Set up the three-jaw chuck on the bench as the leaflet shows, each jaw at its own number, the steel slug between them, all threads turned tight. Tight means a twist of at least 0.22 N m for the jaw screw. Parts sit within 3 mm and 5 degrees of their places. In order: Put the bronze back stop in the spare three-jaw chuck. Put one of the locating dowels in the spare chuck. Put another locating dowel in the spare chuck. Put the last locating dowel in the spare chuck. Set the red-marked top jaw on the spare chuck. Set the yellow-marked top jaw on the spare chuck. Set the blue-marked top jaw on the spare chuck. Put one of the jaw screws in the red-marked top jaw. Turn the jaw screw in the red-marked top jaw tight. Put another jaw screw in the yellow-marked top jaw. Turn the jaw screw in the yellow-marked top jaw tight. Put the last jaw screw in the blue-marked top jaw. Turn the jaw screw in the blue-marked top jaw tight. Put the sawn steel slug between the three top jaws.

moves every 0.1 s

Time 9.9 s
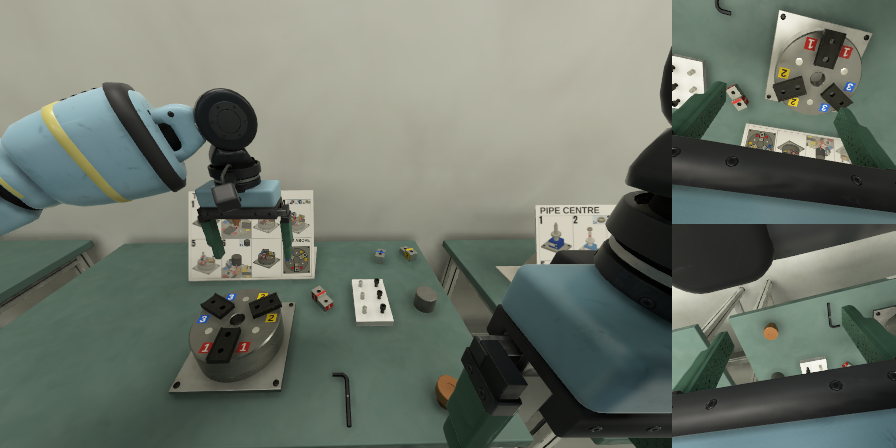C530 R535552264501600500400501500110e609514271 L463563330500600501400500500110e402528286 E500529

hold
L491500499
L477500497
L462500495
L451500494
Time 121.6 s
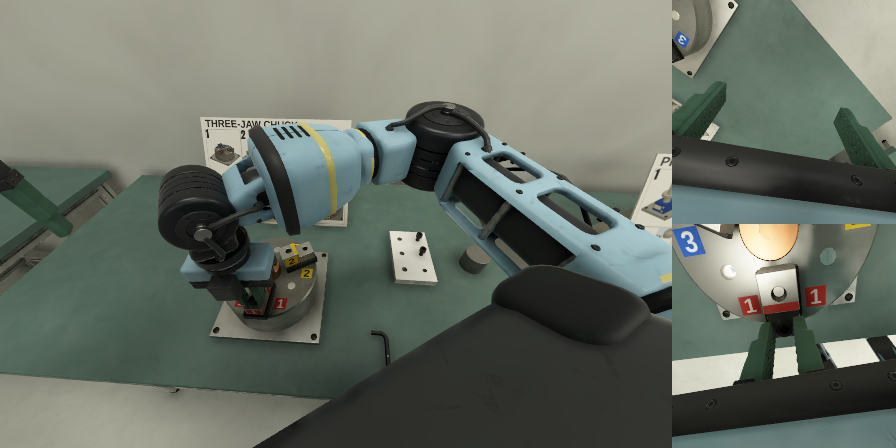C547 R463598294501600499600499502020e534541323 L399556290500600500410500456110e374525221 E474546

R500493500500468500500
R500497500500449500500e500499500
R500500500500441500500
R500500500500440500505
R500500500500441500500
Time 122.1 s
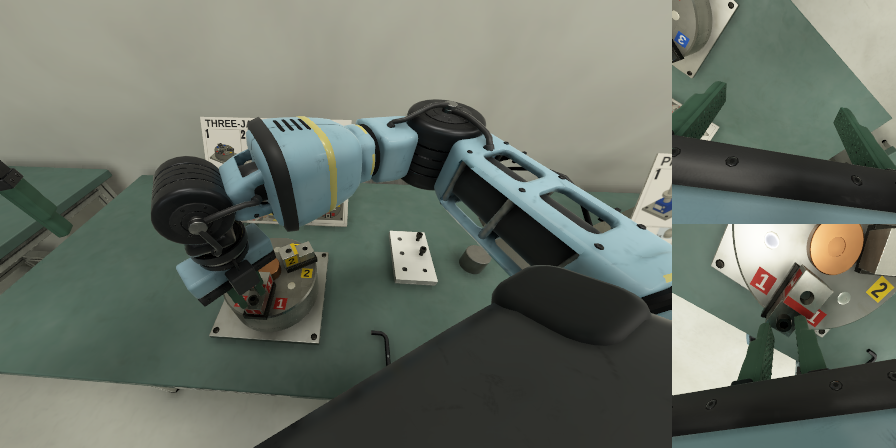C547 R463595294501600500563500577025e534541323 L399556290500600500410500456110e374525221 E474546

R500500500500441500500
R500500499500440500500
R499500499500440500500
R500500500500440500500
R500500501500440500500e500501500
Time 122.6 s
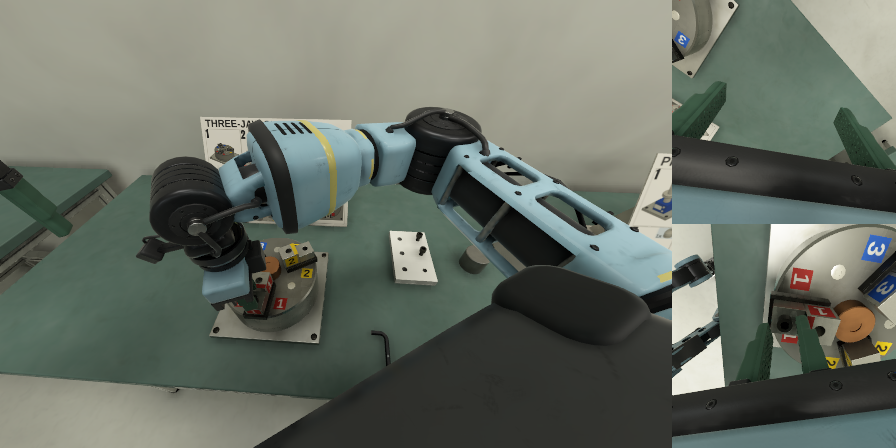C547 R463595293501600500470500595025e533543323 L399556290500600500410500456110e374525221 E474546

R500500501500440500500
R500503500500440499500
R500509500500441499500
R500511500500450500500
R500507500499472500500
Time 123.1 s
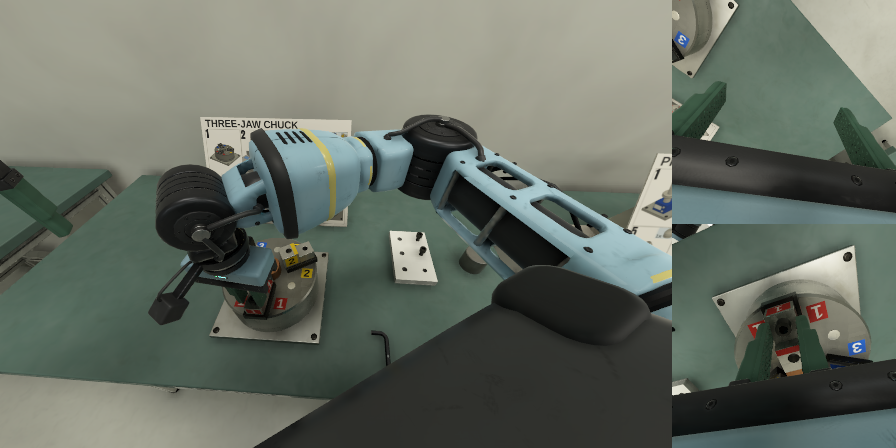C547 R463597294501600500401501517025e533546323 L399556290500600500410500456110e374525221 E474546

R500502500500491500475
hold
hold
hold
R500500500500509500500
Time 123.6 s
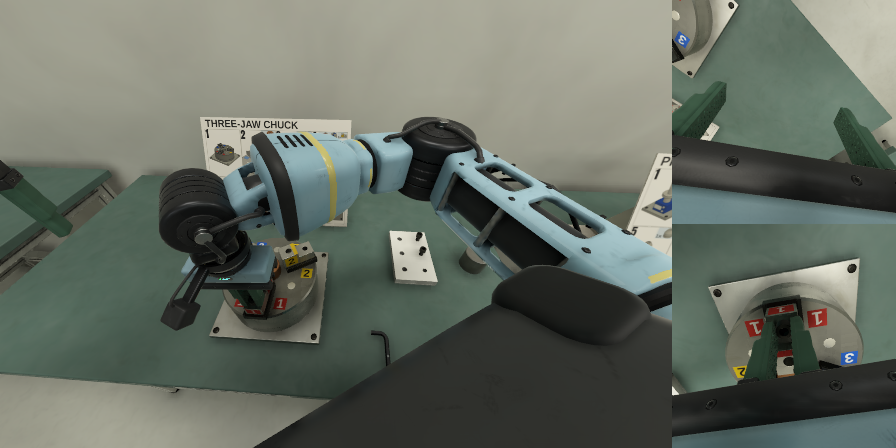C547 R463598294501600500400501502015e533546323 L399556290500600500410500456110e374525221 E474546

R500500500500532500500e500496500
R500500500500551500500
R500500500500559500500
R500500500500560500500
R500500500500559500500
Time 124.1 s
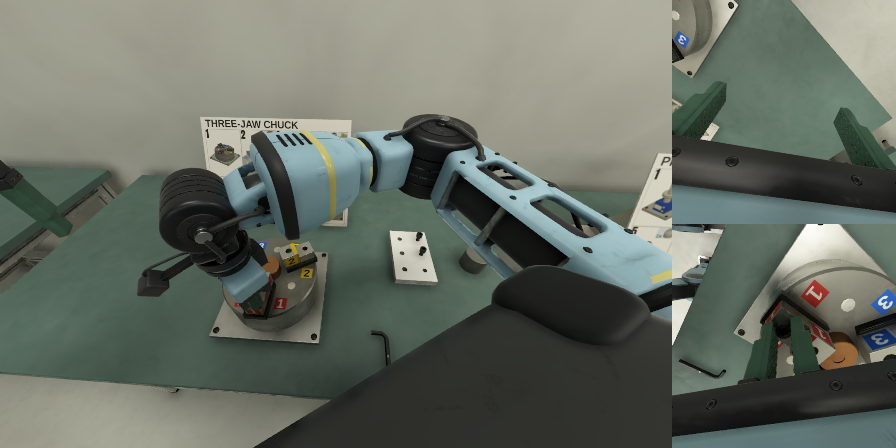C547 R463598294501600500436501577015e533545323 L399556290500600500410500456110e374525221 E474546

R500500500500559500500
R500500500501561500500e501495500
R500500500501561500500
R500500500500561500500
R500500500500560500500
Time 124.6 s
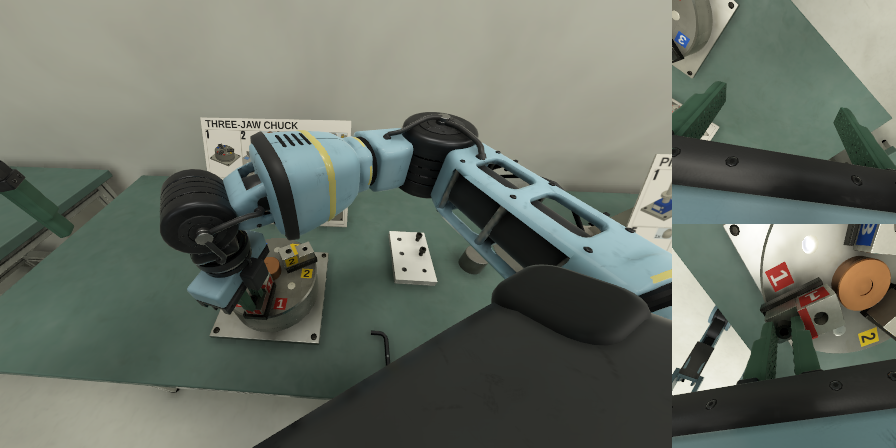C547 R463599294501600500539500592015e533545323 L399557291500600500410500456110e374525221 E474546

R500500500500560500500
R500499500500551500500
R500500500500529500500
hold
hold
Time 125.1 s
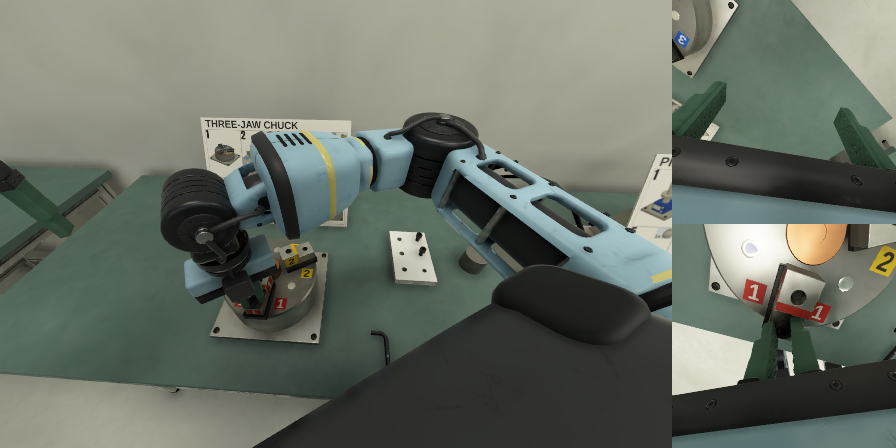C547 R463599294501600499589499546015e534545323 L399556290500600500410500456110e374525221 E474546

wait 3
R500501499
hold
hold
R500501499500501500510
R500501499500501500505
R500501500
hold
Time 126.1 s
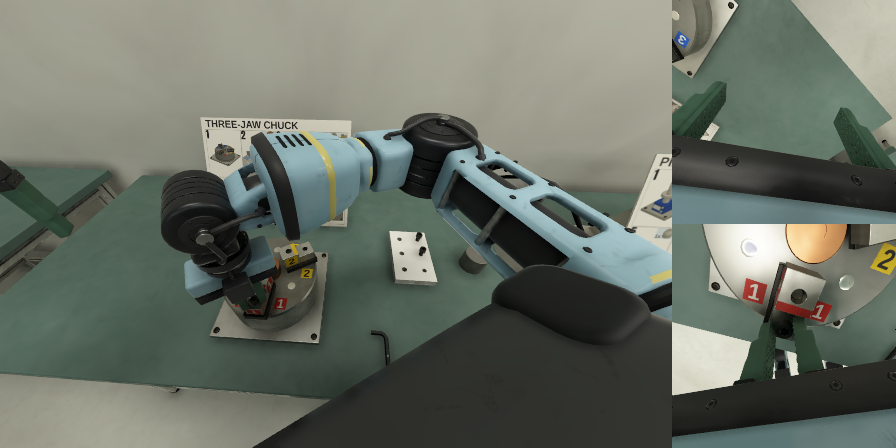C547 R463599294501600499589499545020e533545323 L399556291500600500410500456110e374525221 E474546

R500498501
R500492500e500492500
R500489500500490500500
R500493500500468500500
R500497500500449500500
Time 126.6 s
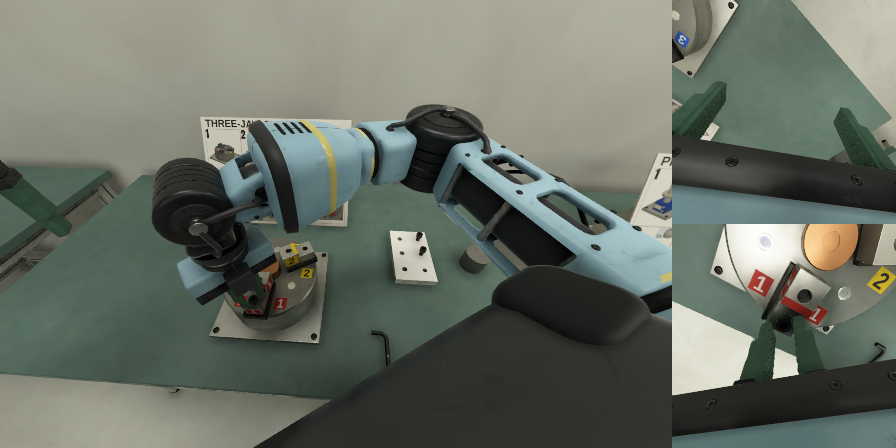C547 R463595294501600500571500570020e534542323 L399556290500600500410500456110e374525221 E474546

R500500500500442500500
R500500500500441500505
R500500500500441500500
R500500500500440500500
R500500500500440500500
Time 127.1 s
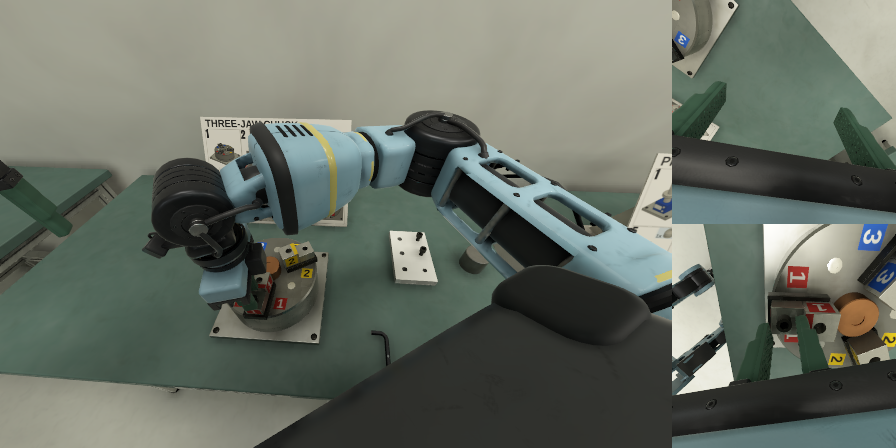C547 R463595294501600500469500595025e533544323 L399556290500600500410500456110e374525221 E474546

R500500500500441500500
R500500500499441500500
R500503500499440500500e501500500
R500508500500440500500
R500510500500450500500
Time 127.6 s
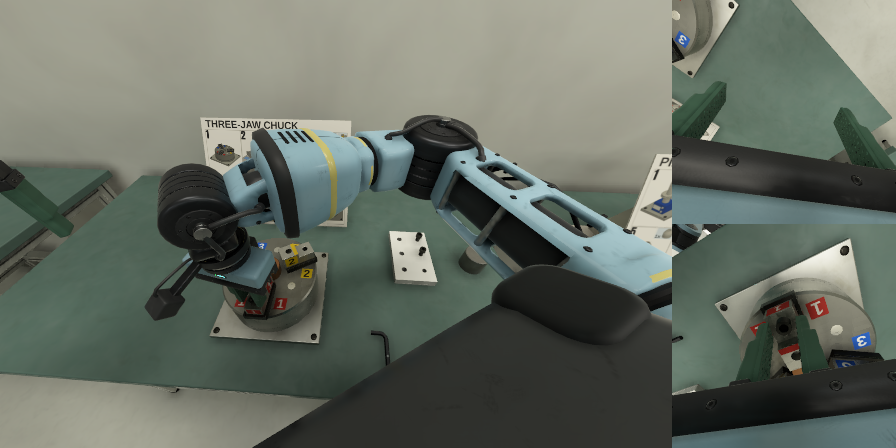C547 R463598294501600499401501516025e534545323 L399557291500600500410500456110e374525221 E474546

R500508500500472500500
R500502500500492500475
R500500500
hold
R500500500
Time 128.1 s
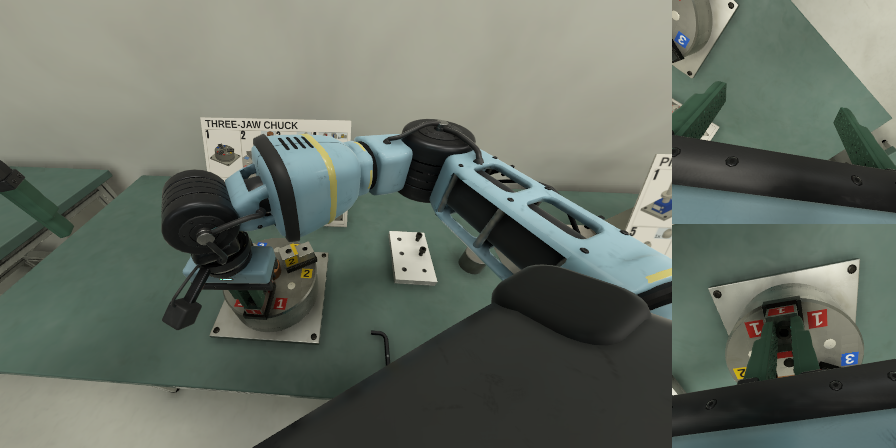C547 R463599294501600499400501502015e534547323 L399556290500600500410500456110e374525221 E474546

R500500500500509500500
R500500500500532500500
R500500500500552500500
R500500500500559500500
R500500500501560500500
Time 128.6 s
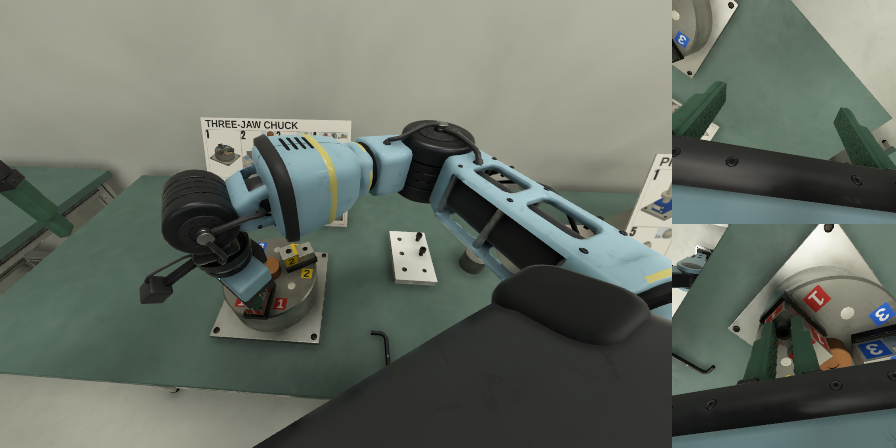C547 R463599294501600499427501569015e534547323 L399556290500600500410500456110e374525221 E474546

R500500500501560500500e499496500
R500500500500560500500
R500500500500561500500
R501500500500561500500
R500500500500561500500
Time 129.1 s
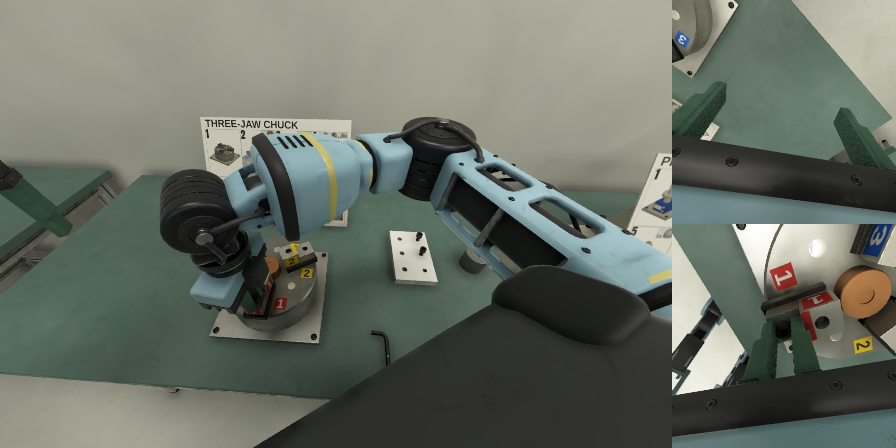C547 R463599294501600500529500596015e533546323 L399556290500600500410500456110e374525221 E474546

R500500499500560500500e500497500
R500500500500560500500
R500500499500551500500
R500500499500529500500
R500500500500510500500
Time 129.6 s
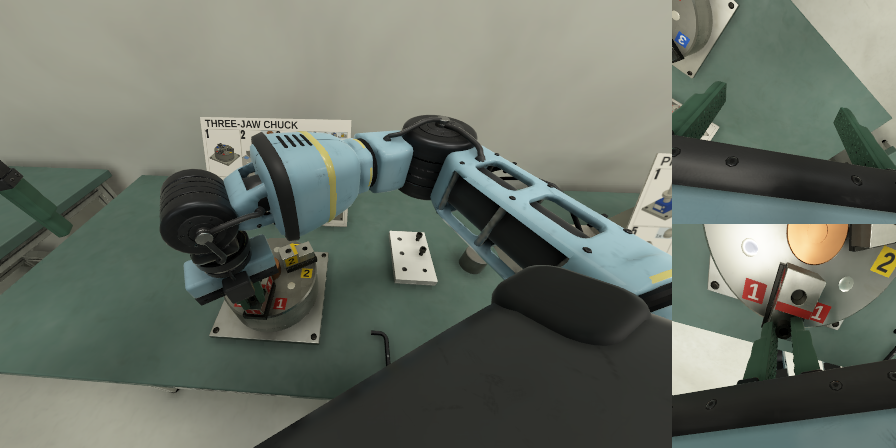C547 R463599294501600500589499546015e533545323 L399556290500600500410500456110e374525221 E474546

hold
hold
R500500500500501500510
R500500500500501500505
hold
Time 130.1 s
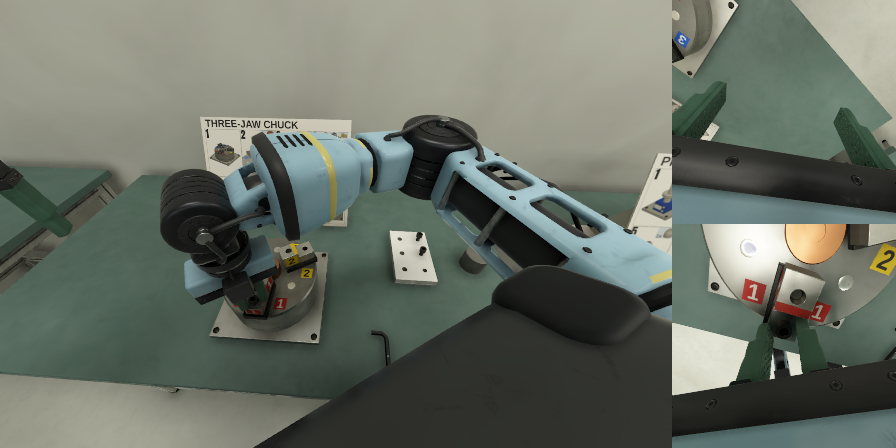C547 R463599294501600499589499545020e534545323 L399556290500600500410500456110e374525221 E474546

hold
hold
hold
R500491500
R502482501500498500500
R513480506500490500500
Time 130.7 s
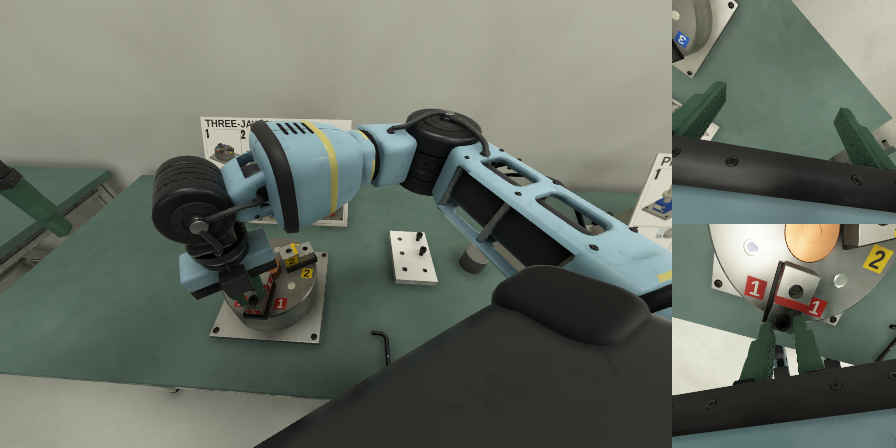C547 R464594294501600500588499548020e534543323 L399556290500600500410500456110e374525221 E474546

R527484513500480500500
R541489520500471500500
R552495525500465500500
R557499527500462500500
R558501527500462500510
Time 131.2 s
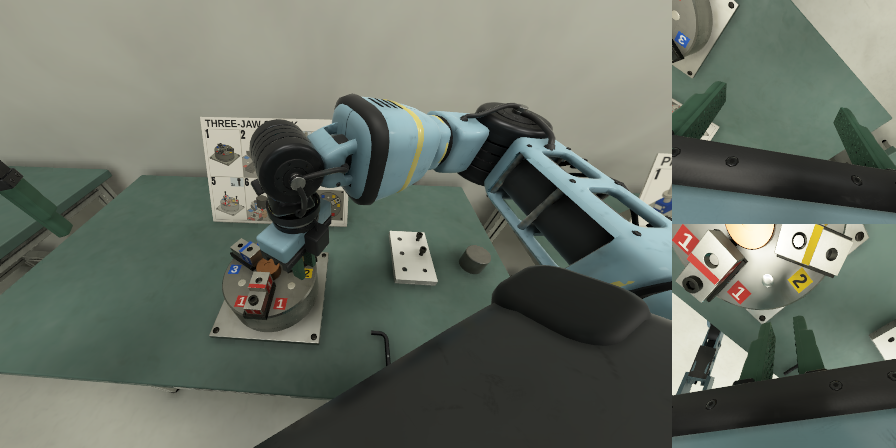C547 R486590304500600500552500585020e558543328 L399556290500600500410500456110e374525221 E474546

R557502527501462499500e563502496
R556503527501461499500
R556503526500461499500
R557505526500462499500
R556506527500463500500
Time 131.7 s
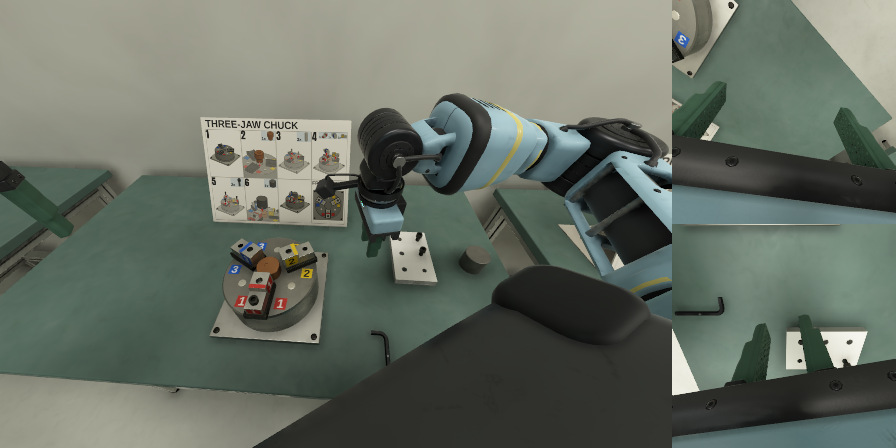C547 R517592319500600501484499599030e593546322 L399557290500600500410500456110e374525221 E474546

R554509526500463500500
R553511525500463499500
R552514525500463499500
R551521524500462499500
R549528523501462499500
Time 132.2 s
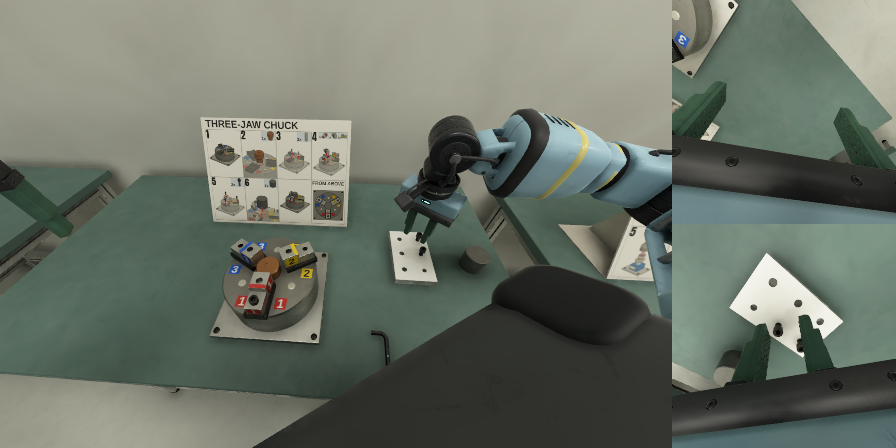C547 R548601333500600500421500561030e617549307 L399556290500600500410500456110e374525221 E474546

R537533517501466499500
R523534511500472500500
R510523505500483500500
R503509502
hold
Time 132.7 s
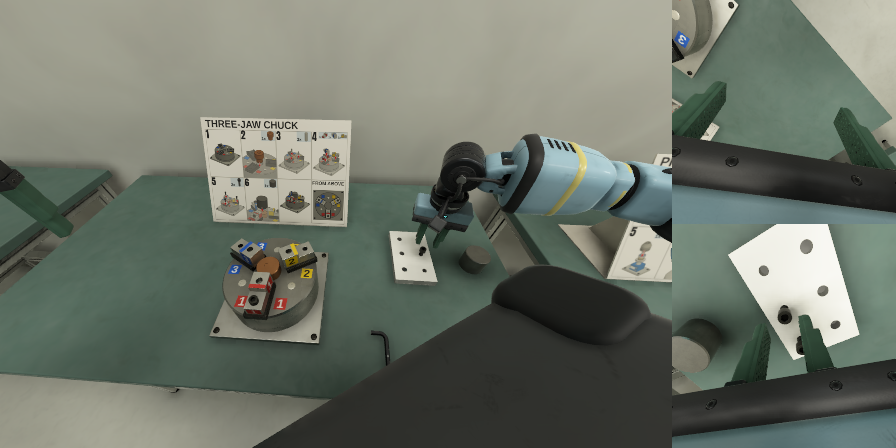C547 R557612338500600500405500531030e624551300 L399556290500600500410500456110e374525221 E474546

hold
hold
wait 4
R499509500
R499518500500499500500e497500503
R500519500
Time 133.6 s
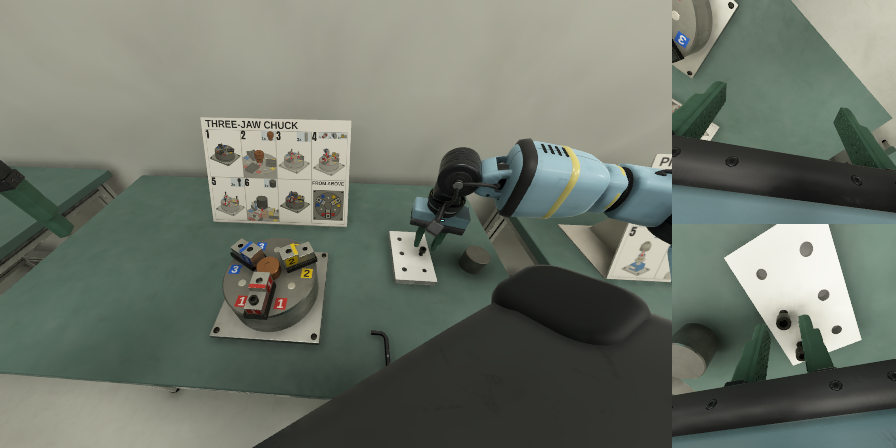C547 R556616338500600500405500531030e623552301 L399556290500600500410500456110e374525221 E474546

R501514501
R501509500
hold
hold
R500500500500500500470
hold
